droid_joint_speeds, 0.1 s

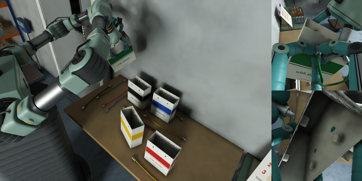R joints 127 16 -96 81 -101 94 -53, 567 -1 1340, 41 20 -89, 6 -98 -19, 66, tips 0 -48 146, 30 21 146, -30 22 146. L joints 98 34 -67 68 -60 80 -129, 585 52 1394, 2 -97 -26, -82 -16 55, 6, tips 0 13 132, 8 -5 132, -9 -7 133. Torso joints 450. Base. Camera 227 -730 1801, 40 62 -68, 87 -49 6

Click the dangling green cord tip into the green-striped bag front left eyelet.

[0.01, -0.01, -0.03, -0.03, 0.02, 0.01, -0.24, 0.64, 0.000, 0.000, 0.000, 0.000, 0.000, 0.000, 0.000, 0.000, 0.000, -0.01, -0.07, 0.00, 0.01, -0.01, -0.09, 0.06, 0.94, 0.000, 0.000, 0.000, 0.000, 0.000, 0.000, 0.000, 0.000, 0.000, 0.000, 0.000, 0.000, 0.00]
